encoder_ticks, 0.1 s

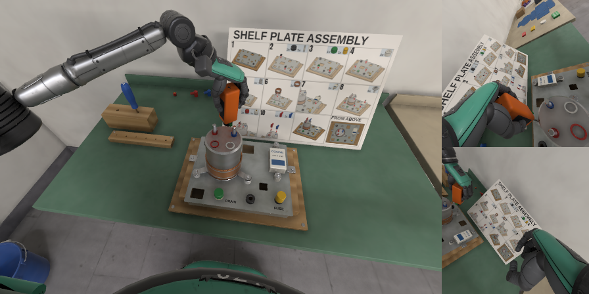R joints 49 68 -5 114 83 -99 11, 427 -331 412, 0 0 -100, 94 34 0, 10, tips 18 29 107, 17 65 108, 6 44 74, -10 40 66, -22 39 59. L joints 76 41 -69 98 84 -64 -9, 508 48 231, 0 0 -100, -47 88 0, 36, tips 16 -20 124, 21 -72 125, 4 -70 125, -13 -67 121, -28 -88 110. Torso joints 309. Base. Head 8 48. Camera 103 12 558, 61 9 -78, 14 -99 -1
2608,2819,1994,3346,2995,923,2171,10,18,29,107,17,65,108,6,44,74,-10,40,66,-22,39,59,2916,2513,1261,3166,3001,1317,1951,36,16,-20,124,21,-72,125,4,-70,125,-13,-67,121,-28,-88,110,309,0,0,2048,2141,2595

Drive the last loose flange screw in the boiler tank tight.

2610,2818,1992,3345,2994,923,2171,11,18,29,107,17,65,108,6,44,74,-10,40,66,-21,40,59,2916,2520,1249,3196,2934,1326,2068,21,6,-44,117,22,-58,122,4,-65,123,-12,-65,120,-28,-89,110,309,0,0,2048,2141,2595
